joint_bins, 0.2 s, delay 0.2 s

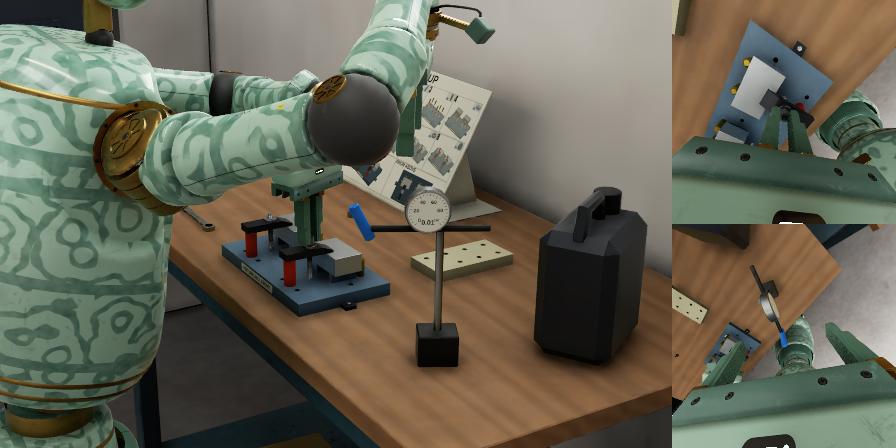R joints 149 67 -100 112 -120 148 -152, 397 -333 333, -1 0 -100, -61 -79 0, 110. L joints 90 6 -79 105 125 -128 -108, 409 -39 96, 1 0 -100, -94 -34 0, 13. Torso joints 223. Base. Camera -329 -1454 716, 45 82 -35, 87 -49 -1

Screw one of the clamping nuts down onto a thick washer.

128 128 128 128 128 128 128 255 128 128 129 127 129 126 123 0 128 128 128 128
